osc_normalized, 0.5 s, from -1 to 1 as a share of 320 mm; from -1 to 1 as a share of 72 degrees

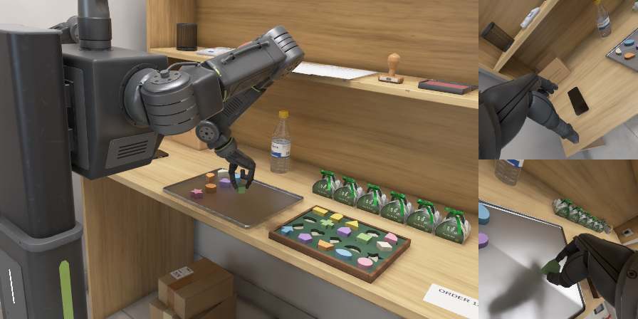R 454 -67 63, 0 0 -100, 78 -63 0, 12, tips 12 20 104, 13 53 106, 6 37 56, -8 34 50, -18 34 45. L 361 415 281, 0 0 -100, -100 0 0, 81, tips 13 10 103, 18 -89 104, 3 -90 105, -11 -90 102, -24 -88 86. Base. Camera -454 -818 552, 72 61 -33, 66 -75 5

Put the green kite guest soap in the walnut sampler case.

[-0.007, -0.397, 0.010, -0.002, 0.009, 0.503, 1.00, 0.000, 0.000, 0.000, 0.000, 0.000, 0.000, 0.000, 0.000, 0.000, 0.000, 0.000, 0.000, 0.000, 0.000, 0.000, 0.000, -0.001, 0.000, 0.000, 0.000, 0.000, -1.00, 0.000, 0.000, 0.000, 0.000, 0.000, 0.000, 0.000, 0.000, 0.000, 0.000, 0.000, 0.000, 0.000, 0.000, 0.000, 0.000, 0.000, 0.000]
